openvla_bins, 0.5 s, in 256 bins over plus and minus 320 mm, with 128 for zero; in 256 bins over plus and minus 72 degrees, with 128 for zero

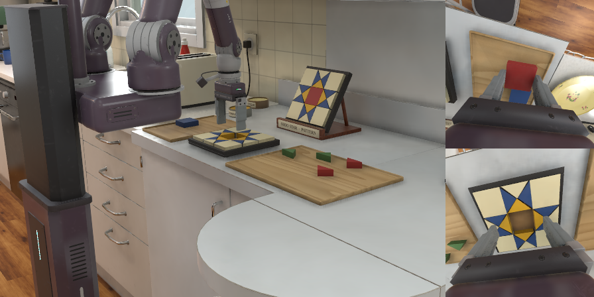R 24 -76 1832, 4 96 27, -55 -21 81, 94. L -183 -123 2031, 4 96 27, -60 -19 78, 57. Base. Camera 499, -4 -96 -27

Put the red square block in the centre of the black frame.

148 125 84 128 128 128 254 166 133 94 129 130 129 144 128 128 128
